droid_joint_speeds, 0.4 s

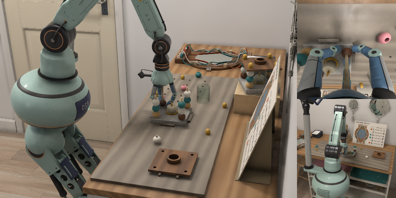R joints -7 29 121 -3 23 -50, 390 47 832, -1 0 -100, 51 86 -1, 33, tips 0 -24 146, 21 12 146, -22 13 146. Torso joints 268. Base. Camera 832 -1617 1640, -26 87 -42, 96 27 -3

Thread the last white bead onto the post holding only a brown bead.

[0.00, -0.05, 0.01, 0.00, 0.04, 0.00, 0.69, 0.000, 0.000, 0.000, 0.002, 0.001, 0.002, 0.000, 0.000, 0.000, 0.000, 0.000, 0.000, 0.000]
